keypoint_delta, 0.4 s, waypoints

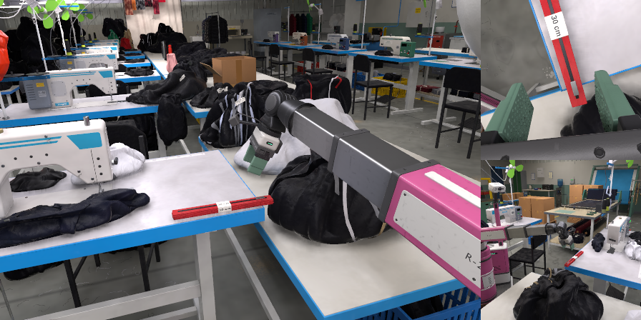R 23 383 949, -44 90 -2, -14 -5 99, 66. Camera 523, -1 36 93, 100 3 0

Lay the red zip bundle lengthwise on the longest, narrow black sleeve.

R409571500540508490521516478
